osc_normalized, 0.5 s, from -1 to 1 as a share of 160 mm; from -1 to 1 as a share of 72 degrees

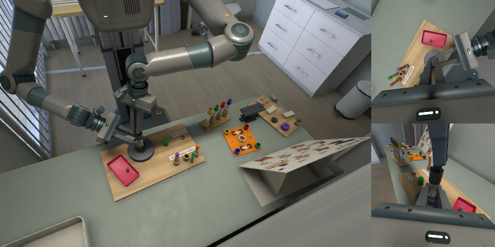R 522 -67 93, 50 77 -40, 84 -54 0, 25. L 521 -73 191, 16 -17 -97, -72 -69 -1, 10. Base. Camera 992 -122 847, -53 29 -80, 39 92 8

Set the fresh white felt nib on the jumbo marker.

[0.000, 0.000, 0.000, 0.000, 0.000, 0.000, 1.00, 0.000, 0.000, 0.000, -0.005, 0.004, 0.000, 0.26, 0.000, 0.000, 0.000]
